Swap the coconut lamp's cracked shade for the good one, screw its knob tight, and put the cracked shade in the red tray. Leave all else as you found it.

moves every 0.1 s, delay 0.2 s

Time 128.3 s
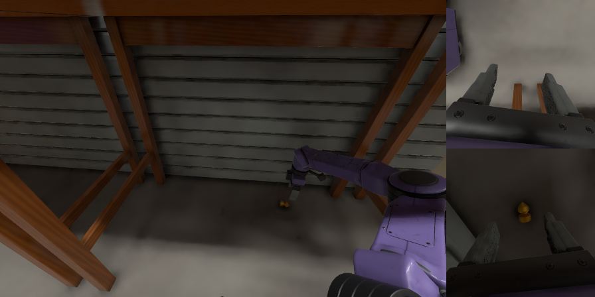C536 R583661385500600500472500404070e607574311 L390609245500600500404500529070e382587168 E471536

R494510501503500510493
R492516501504500515500
R491518500505500518496
R490518501506500520500
R490518501506501521497
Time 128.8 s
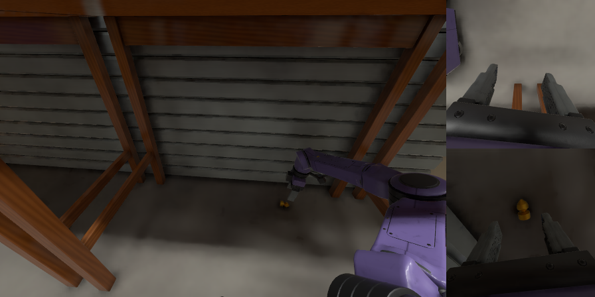C536 R581665385489599503472500404059e608577309 L390609245500600500404500529070e382587168 E471536

R491517501506501520500
R492516501506501519500
R494513501505501515500
R495509501504501512500
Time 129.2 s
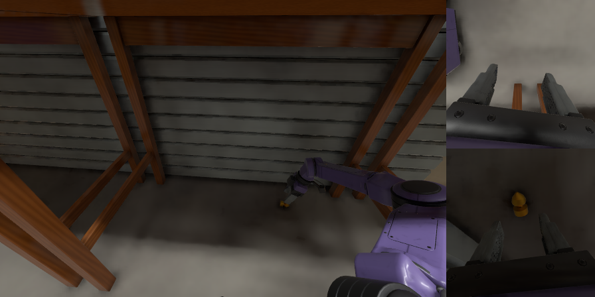C536 R578671386466594509472499404056e610580308 L390609245500600500404500529070e382587168 E471536

R497505501
hold
hold
hold
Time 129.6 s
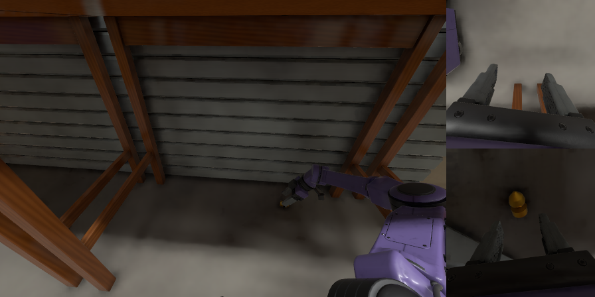C536 R576674386455588513471500404056e610581308 L390609245500600500404500529070e382587168 E471536

hold
R500508499501499500491
R501516499501499500490
R501521499
R500520499
